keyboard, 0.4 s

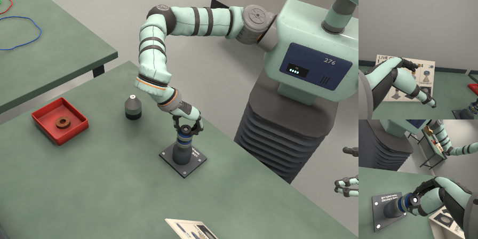R 75 651 533, 0 100 0, 99 0 -14, 28, tips 12 17 104, 20 58 106, 5 57 106. L 353 457 302, -74 55 39, 51 8 86, 81, tips 13 10 103, 18 -89 104, 3 -89 105. Base. Camera 806, 6 75 66, 100 -8 0

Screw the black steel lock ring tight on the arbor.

R> e12 x18 thumb 1 18 -5 index -1 -6 -3 middle 0 -6 -4
